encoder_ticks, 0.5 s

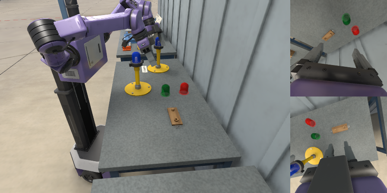R joints 142 45 60 110 -47 -85 71, 517 -159 1103, 41 8 -91, 19 -98 0, 36. L joints 141 29 64 102 -40 -79 51, 503 45 1110, 35 -16 -92, 58 81 8, 94. Torso joints 700. Base. Camera 644 -917 1418, -18 81 -56, 98 21 -3
3669,2562,2728,3298,1511,1085,2854,36,3648,2374,2775,3214,1596,1152,2623,94,700,0,0,2048

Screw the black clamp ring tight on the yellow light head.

3669,2562,2728,3297,1512,1085,2853,36,3658,2350,2744,3200,1577,1214,2730,94,700,0,0,2048
